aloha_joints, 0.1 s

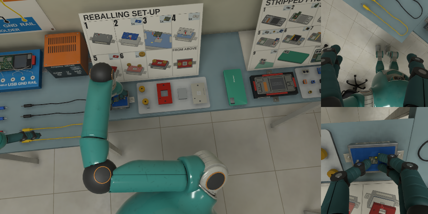R joints 167 -24 129 101 72 87 82, 521 -133 41, 1 0 -100, 50 87 1, 12, tips 0 -15 145, 12 14 146, -12 14 147. L joints 164 70 -87 85 -54 115 -34, 468 194 274, 0 0 -100, 0 -100 0, 126, tips 0 75 145, 12 -74 147, -12 -74 147. Torso joints 278. Base. Camera 162 -96 987, 23 -16 -96, -58 -81 0
[2.863, 1.225, -1.517, 1.485, -0.950, 2.009, -0.591, 1.00, 0.000, 0.075, 0.145, 0.012, -0.074, 0.147, -0.012, -0.074, 0.147, 2.907, -0.413, 2.246, 1.763, 1.250, 1.521, 1.433, 0.09, 0.000, -0.015, 0.145, 0.012, 0.014, 0.146, -0.012, 0.014, 0.147, 0.278, 0.000, 0.000, 0.000]

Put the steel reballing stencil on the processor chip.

[2.863, 1.225, -1.517, 1.485, -0.950, 2.009, -0.591, 1.00, 0.000, 0.075, 0.145, 0.012, -0.074, 0.147, -0.012, -0.074, 0.147, 2.910, -0.411, 2.243, 1.760, 1.247, 1.526, 1.434, 0.10, 0.000, -0.015, 0.145, 0.012, 0.014, 0.146, -0.012, 0.014, 0.146, 0.278, 0.000, 0.000, 0.000]
